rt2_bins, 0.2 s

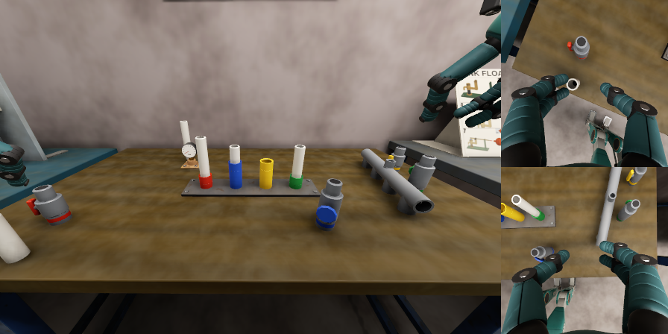R 469 -307 230, 43 1 -90, 1 -100 0, 44, tips 0 -31 145, 12 30 146, -12 30 147. L 404 375 144, 38 15 -91, 35 -94 0, 47, tips 0 32 145, 12 -31 147, -12 -31 146. Base. Head 0 25. Camera 199 0 264, 91 0 -42, 0 -100 0

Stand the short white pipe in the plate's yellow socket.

0 128 128 128 128 128 128 165 128 128 128 128 128 128 128 128 128 122 141 115 127 126 135 161 128 128 128 128 128 128 128 128 128 128 128 128 128 128
